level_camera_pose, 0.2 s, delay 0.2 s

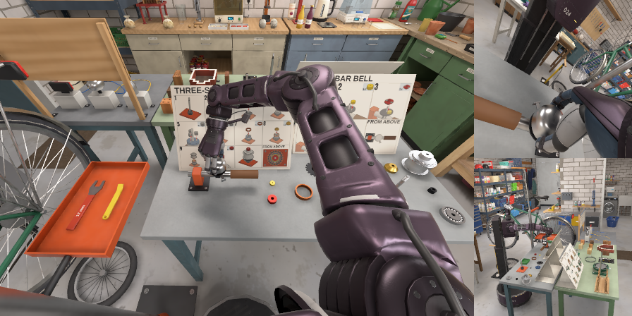R -64 447 387, 0 100 0, -32 0 -95, 51, tips 13 7 104, 20 71 105, 5 70 105, -9 36 47, -18 35 43. Base. Head -27 47. Camera 552, 0 73 68, 100 0 0
R484612347500600500468500405051t500500500i500500500m500500500r500500500l500500500 B500500500 E500500

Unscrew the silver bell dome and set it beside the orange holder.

R484604346498600505461503408036t501519498i499490499m500492498
